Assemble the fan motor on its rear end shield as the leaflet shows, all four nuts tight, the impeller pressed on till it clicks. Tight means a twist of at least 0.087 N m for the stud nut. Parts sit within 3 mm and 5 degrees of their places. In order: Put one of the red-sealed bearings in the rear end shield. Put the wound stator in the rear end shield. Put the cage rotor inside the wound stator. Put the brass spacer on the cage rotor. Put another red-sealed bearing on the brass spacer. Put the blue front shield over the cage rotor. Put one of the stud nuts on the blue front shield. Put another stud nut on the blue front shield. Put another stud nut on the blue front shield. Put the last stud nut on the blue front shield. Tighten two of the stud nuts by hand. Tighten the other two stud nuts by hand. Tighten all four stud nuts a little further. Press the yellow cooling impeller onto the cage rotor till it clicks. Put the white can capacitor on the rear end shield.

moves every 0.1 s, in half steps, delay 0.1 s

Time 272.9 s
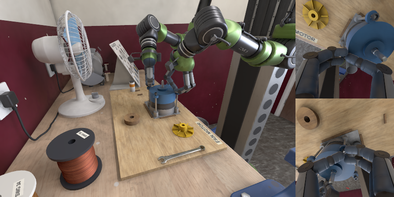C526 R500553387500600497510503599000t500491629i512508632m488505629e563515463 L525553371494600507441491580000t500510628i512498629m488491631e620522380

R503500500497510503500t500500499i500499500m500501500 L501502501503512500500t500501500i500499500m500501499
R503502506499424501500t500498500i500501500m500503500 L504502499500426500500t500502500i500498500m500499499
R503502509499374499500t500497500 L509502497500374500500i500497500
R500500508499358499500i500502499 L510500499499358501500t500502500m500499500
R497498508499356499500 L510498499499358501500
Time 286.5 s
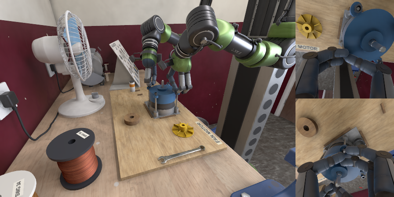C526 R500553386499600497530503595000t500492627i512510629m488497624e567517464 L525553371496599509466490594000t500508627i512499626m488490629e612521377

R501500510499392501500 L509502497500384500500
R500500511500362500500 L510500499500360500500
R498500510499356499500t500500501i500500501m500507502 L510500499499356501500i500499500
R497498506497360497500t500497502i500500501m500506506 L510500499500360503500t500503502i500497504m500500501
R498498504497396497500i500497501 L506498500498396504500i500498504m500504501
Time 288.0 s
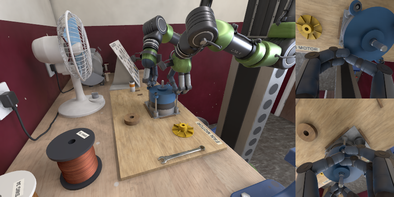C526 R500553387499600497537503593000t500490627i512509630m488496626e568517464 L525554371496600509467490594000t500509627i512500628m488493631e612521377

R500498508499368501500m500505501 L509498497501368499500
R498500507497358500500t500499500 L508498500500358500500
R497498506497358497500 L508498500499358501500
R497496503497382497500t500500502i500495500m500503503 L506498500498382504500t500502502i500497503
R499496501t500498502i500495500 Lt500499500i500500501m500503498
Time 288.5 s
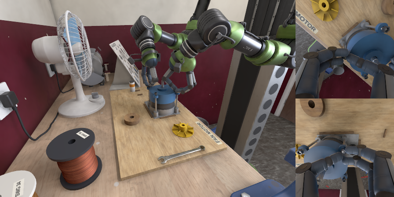C526 R500553388501600496456504590000t500488628i512509630m488501627e558513460 L526554370493600504408492538000t500512627i512499628m488491631e627522382

R501498501499492499500 L501498501498492504500i500500501
R504498499500558500500t500503498i500498498m500499500 L499498501499558501500t500497499
R507500496500604500500m500498499 L496498501500606500500i500501499m500504498
R507500493500632500500t500505497i500497497m500497498 L493498501500632500500i500501500m500503499
R506498494500642500500t500503499 L493500504501642501500
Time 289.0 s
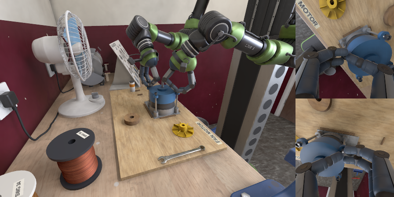C526 R500553388502600496456504590000t500489628i512507631m488503630e557512460 L526554370492600503408491538000t500511627i512498629m488492630e628522382

R504498493499646501500i500496498m500498499 L494500506501646501500
R502498493496610501500t500502500i500497499m500499500 L494500506503612500500m500502499
R501498499496520501500t500501500i500499500m500501501 L499500501503522500500t500500501m500501500
R501500504499432501500t500498500i500501500m500502501 L503500500501432499500t500502500i500498500m500499500
R501500507499378501500m500502500 L506500497500376500500
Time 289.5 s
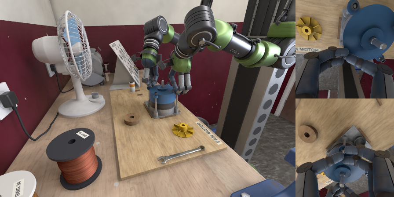C526 R500553387499600496536504593000t500490628i512508631m488501629e568517465 L525553371496599509466490594000t500510628i512499629m488491630e612521377

R498500507499358501500 L510500499500358500500
R497498506497358500500 L510498499499356501500
R496496504497370497500t500498502i500495500m500502502 L507496502498370504500t500502502i500499501m500505500
R497496503497414497500t500501500i500497499m500499501 L504496502500416506500t500502502
R500496503499470499500t500502499i500497498m500499500 L501498501500472506500t500502502
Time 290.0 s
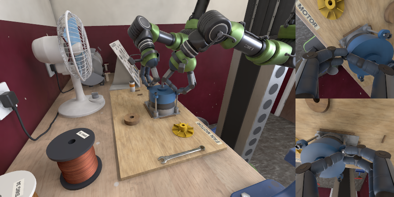C526 R500554388502600496444504583001t500487628i512509631m488503629e556511459 L526554370492600503404492526002t500513628i512497629m488491630e629522382

R504498499500540500500t500504498i500497497m500497498 L499498501499540501500t500494497i500504498m500504497
R506498497501594499500 L497500503497592500500t500484489i500511493m500511492
R507496496500628500500t500501500i500497498m500499500 L494498503500626500500t500477480i500518487m500518486
R504496496500640500500 L493498504501640501500t500479481m500519485
R503496494499646501500m500499500 L496496504501646501500t500479482i500514490m500521484
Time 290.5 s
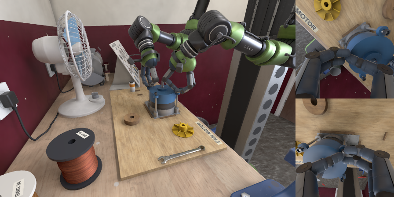C526 R500554388502600496469504595000t500489627i512507631m488501629e559513461 L526554371492600504414491550000t500509626i512503626m488494630e626522382

R502496493497630503500t500501500 L496496501501632501500t500484488i500509494m500516489
R502496496497550503500t500501500i500500499m500500499 L497496497501552501500t500495497i500502499m500505497
R501498501497456503500t500499500i500501500m500501500 L500496494503458500500t500502501i500498501m500499500
R501498507499388501500t500498500i500502499m500502500 L503496494501388501500t500503501i500497500m500497500
R500498508499362501500 L504498493500360500500t500500501
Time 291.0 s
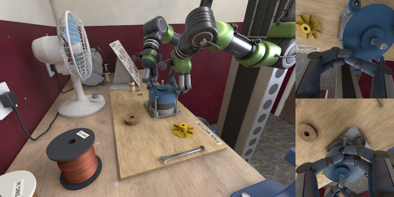C526 R500553387499600496528504596000t500489628i512508631m488501629e567517464 L525554371496600508458491590000t500509625i512504626m488495630e614521378

R497498506497358500500i500501500 L507498496501358501500t500497500
R496496504499362499500m500501500 L509498497500364503500
R497496503497398497500 L506496500498400504500
R500496503500442497500 L504498502498444504500t500496498
Rt500501501i500502500m500507501 L504498502t500497499
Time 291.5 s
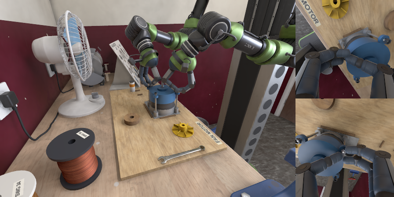C526 R500553388502600496436505577002t500487628i512509631m488503629e554510458 L526554370491600502402491516000t500509626i512502626m488491631e631522382

Rt500502501 Lt500498499
R501498501500500500500
R501498501t500501501m500503501 Lm500503498
R501498501500502500500t500504501i500494500m500496501 L504498502500502500500t500496498i500501501m500507496
R504498502500504500500t500502501 L504498502500504500500t500487491i500507497m500514491
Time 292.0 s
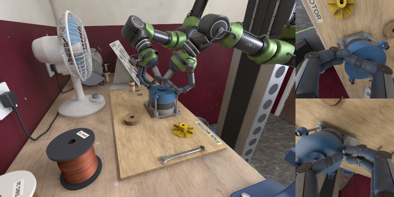C526 R500553388504600496429505570004t500489629i512511631m488509630e552509456 L526554370490599500401490506000t500509626i512501626m488490631e632522383

R503498500500522500500t500499500m500495500 L501498501500522500500t500479482i500514491m500521485
R506500500500564500500t500503498i500497497m500499498 L501500501499564499500t500478480i500515489m500522484
R507502499500604500500t500504497m500500498 L500500503499604499500t500478480m500523483
R507502496500632500500t500506498i500496497m500499499 L497498503500632500500i500512491
R506500494499642501500t500506498 L498498504503644500500
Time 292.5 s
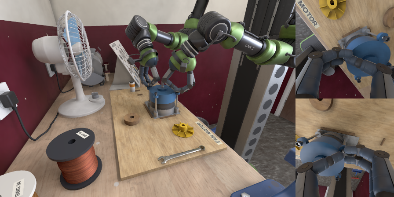C526 R500553388502600496454505589000t500490629i512508631m488505629e557512460 L526554370491600503407491536000t500508626i512506625m488491631e628522382

R503500494499646501500m500498500 L497498506503648500500
R502500496497616503500t500504498i500496498 L498498504503620500500t500484488i500507494m500516490
R503502500499530501500t500501499i500499499m500500499 L501498501503532500500t500496498i500502499m500504498
R503502506499440501500t500498500i500501500m500502500 L506498497501440501500t500501500i500499500m500499500
R503502509500380500500t500497500m500504500 L507498496500380500500t500503500i500498500m500498500
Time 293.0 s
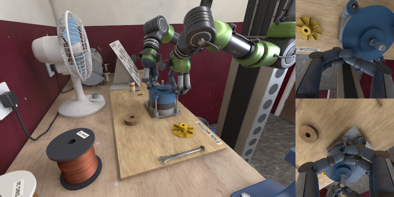C526 R500553386498600496536505593000t500491629i512509632m488503629e568517465 L525554371497600509466491594000t500508626i512506626m488491631e612521377

R500500508500358500500i500502500 L509500497500360500500t500500499i500499499m500498500
R497498508499356499500m500502500 L507500499500358503500t500497499
R494498506497366497500t500499501i500495499m500498502 L506498500498370504500t500504504i500492505m500505500
R497498503497408497500t500503499i500496498m500499501 L506496500500412506500t500504503
R500498500497462497500i500496498m500499500 L503498500498466504500i500493504m500505500
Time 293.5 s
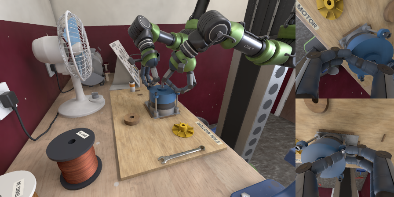C526 R500553388502600497446504584004t500487629i512510631m488507629e556511459 L526554370492600503404492527000t500510627i512503627m488490631e629522382

R504498499499534499500t500504498i500497498m500499499 L499498501500534503500t500497498i500501500m500502498
R507498499500590500500t500503499i500495498m500498499 L496500501499588501500t500496499
R506500497500624500500t500503499i500495497 L491498503500624500500t500496499
R506500497500638500500i500494497m500498499 L493498504500640500500t500498500
R504500496499644501500t500505498i500494496m500498499 L493498507501646501500i500502500m500502499
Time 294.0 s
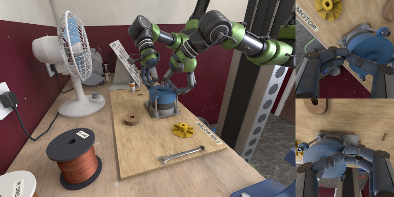C526 R500553388502600496467504594000t500489629i512508631m488504629e559513461 L526554370492600504413491548000t500511628i512500629m488493630e626522382

R503500494497636503500t500504498i500495497 L494498506501638501500i500501500
R502500496497558503500t500502499i500498499m500501500 L497498503503560500500m500501500
R501500501499464501500t500499500i500501500 L503498500503464500500t500501500i500499500m500499500
R501500507500392500500t500498500i500501500m500503501 L507498499501392499500t500502500i500497500m500498500
R500500508497362500500i500501500 L509498497500362500500
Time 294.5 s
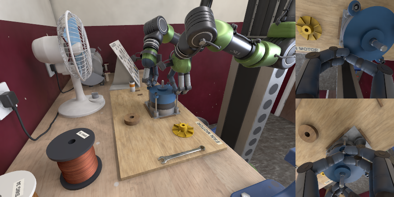C526 R500553387499600496529504595000t500490628i512508631m488504629e567517464 L525554371496600509459490591000t500511628i512500630m488492631e614521378

R498498507497356500500 L508498500500358503500
R497498506496360498500t500498501i500497499m500500501 L508498500498362504500t500502502i500498501m500502500
R497496506497396497500t500502499i500496498m500499500 L504496502498398504500m500505500
L501496501498446504500t500501501
R501496499500512497500t500503499 L499498501500514503500t500497498i500502499m500502498
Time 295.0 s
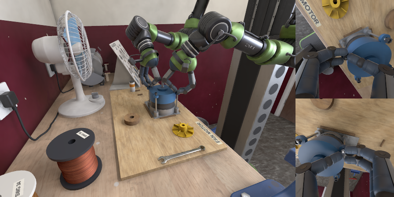C526 R500554388502600496438505578002t500487629i512508631m488505630e554511458 L526554370491600502402491517002t500514629i512497630m488492631e631522383

R506498497500574500500t500503499i500496498m500498499 L499500501499574501500
R506500494501616501500t500503499 L496500501500616500500t500496498i500504499m500502498
R506500494500636500500t500504498i500495497m500498499 L491498503501636501500i500502499
R503500494499644501500m500498499 L493498504501644501500t500498500
R502500493499644501500t500505498i500494497m500498499 L493498504501646501500
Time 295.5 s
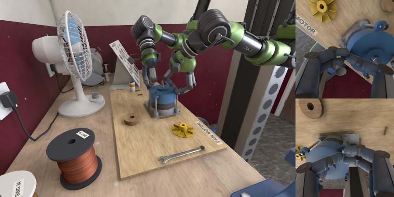C526 R500553388501600496481504598000t500489628i512508631m488503629e561514462 L526554371493600505421491561000t500511627i512499629m488493631e624522381

R500498494497584503500t500502499i500497499m500499500 L496498504503588500500t500500501m500501499
R500500500497490503500t500499500i500501500m500501500 L500498500503492500500t500501500m500500499
R498500507499410501500t500498500i500501500m500503501 L504500499501410499500t500502500i500498501m500499500
R500500508500368500500 L507500499500368500500
R498498507499356499500 L508498500500358500500i500498500m500499500
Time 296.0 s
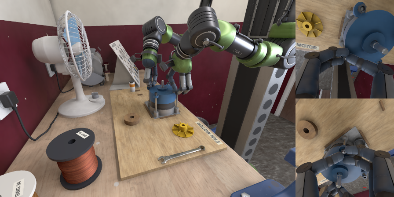C526 R500554387499600496518504598000t500489628i512509631m488503628e566516464 L525554371495600508448490585000t500512628i512499629m488492631e616522378

R497496506499356499500 L508498500500358503500
R496496504496380498500t500499501i500499499m500502501 L507496502498384504500t500497502i500498501
Rt500502499i500497498m500499500 Lt500498500i500502500m500503499
R501498501497490497500i500496498 L501498501498492504500
R506498500500556497500t500503499 L499500501499558501500t500499498i500504499m500505498
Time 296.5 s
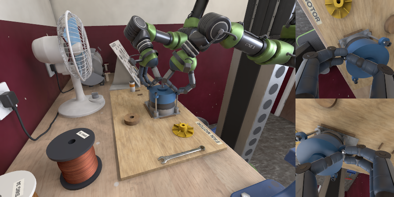C526 R500554388503600496433505574003t500487628i512509630m488505629e553510457 L526554370491600501401490512001t500511629i512497630m488491631e631522383

R507498499501604499500m500498499 L496500501500604500500t500498499
R507498496500632500500t500503499i500496498m500498499 L493498504500632500500t500499500
R506498494499642501500i500495498m500497499 L491498505501642501500
R504500493499646501500t500504498 L493500507501646501500t500498499
R503498494497610503500t500502499i500497499m500499500 L494498506503612500500t500499500m500502499
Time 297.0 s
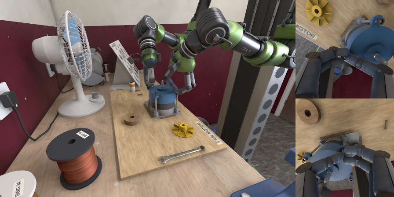C526 R500553387501600496496504600000t500489628i512508630m488502628e563515463 L526554371493600506431491572000t500511628i512500629m488492630e621522380

R501500499497520503500t500501500i500499500m500501501 L499500501503522500500m500501500
R503500503499432501500t500498500i500501500m500503501 L501500499501432499500t500501500i500499500m500499500
R501500507500378500500t500497500i500503499m500505500 L507500499500376500500t500503500i500497500m500498500
R500498508497358500500t500495500i500504499m500505500 L510500499500358500500t500505500i500495500m500496500
R497496506496356498500t500496500i500505500m500505500 L511498500500358503500t500506500i500491500m500494500
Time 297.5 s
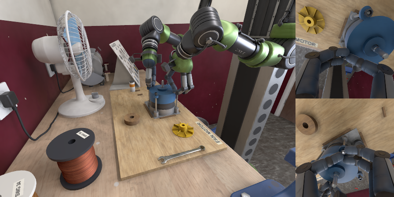C526 R500554387500600497503503600001t500488627i512509631m488504629e564516464 L525554371494600507437491577000t500511628i512499629m488491631e619522379

R496496504497370497500t500497500 L507498502498370504500t500506501i500488501m500494500
R499496501497412497500t500499501i500504501m500507501 L504496502498412504500t500503501i500490501m500494500
R499496501499456499500 Lt500499501i500493501m500498500
Rm500506501 Lt500498501
Rt500500501m500503501 L501498501499496501500m500501500
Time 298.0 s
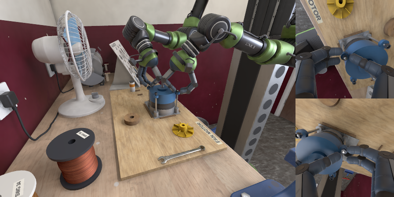C526 R500554388503600496430505572012t500484628i512514631m488511629e553509457 L526554370490600501401490508015t500518629i512487630m488484630e632522383

R503498503m500502501
hold
Ri500499500m500500501 Li500501500
R503500500500528500500t500502499i500497499m500498499 L501500501500528500500t500497499i500502499m500502499
R504500499501570499500t500511494i500491496m500492496 L500500503500574500500t500489493i500508496m500508496
